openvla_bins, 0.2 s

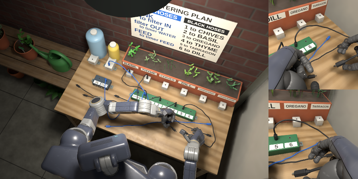R 320 255 1410, -21 7 97, 84 -49 22, 37, tips 15 21 125, 24 72 125, 7 72 125, -10 40 66, -21 39 59. L 209 199 1400, 35 82 45, -65 56 -52, 10, tips 17 -28 106, 18 -64 107, 6 -44 74, -10 -40 66, -21 -39 59. Base. Camera 2372, -2 -42 -91

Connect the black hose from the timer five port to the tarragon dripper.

128 128 128 128 128 128 97 128 128 128 128 128 128 128 128 128 128 128 128 128 128 128 160 136 128 111 144 140 26 128 128 128 128 127 128 128 128 128 128 128 128 128 128 128 128 128 128
